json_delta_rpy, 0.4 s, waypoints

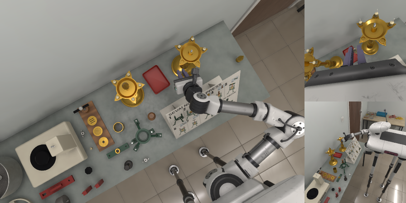R 727 -113 1100, 71 -17 -69, -27 -96 -4, 13. Base. Camera 590 113 2056, 9 -5 -99, -50 -87 0

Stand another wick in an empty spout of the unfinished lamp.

{"arm": {"position": {"x": 2.3, "y": -30.2, "z": -4.7}, "rotation": {"roll": -0.1, "pitch": -0.4, "yaw": -3.3}, "grip": 0.08}, "base": {"forward": 0.0, "left": -0.1, "turn_left": 0.0}}
